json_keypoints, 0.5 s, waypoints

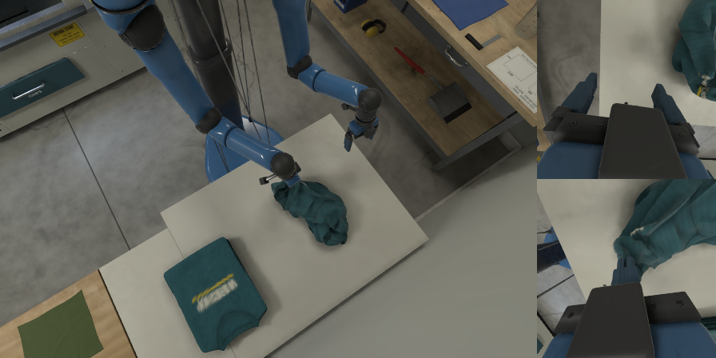R 497 0 158, 0 23 -97, 100 -1 0, 2. L 523 291 205, 22 -1 -97, -5 -100 0, 94. Base. Camera 742 -258 1243, -25 16 -95, 53 85 0
{"right": {"points": [496.9, -26.9, 274.7, 486.0, 0.4, 157.8, 508.3, 0.1, 157.8]}, "left": {"points": [496.2, 292.3, 321.7, 519.7, 233.8, 204.7, 526.0, 347.7, 204.6]}, "base": [0.0, 0.0, 0.000]}

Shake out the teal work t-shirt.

{"right": {"points": [425.3, -6.0, 197.7, 415.0, -1.5, 77.8, 435.1, -1.8, 77.8]}, "left": {"points": [492.7, 288.5, 284.6, 496.4, 230.9, 164.9, 498.4, 344.9, 164.4]}, "base": [0.1, -0.2, 0.000]}
